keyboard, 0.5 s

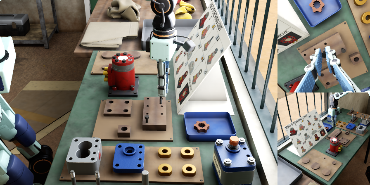R 64 582 940, 0 100 0, -29 1 -96, 12. Base. Camera 1527, -1 53 85, 100 2 0

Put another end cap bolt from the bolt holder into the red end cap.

> a45 r52 w89 q19 x4
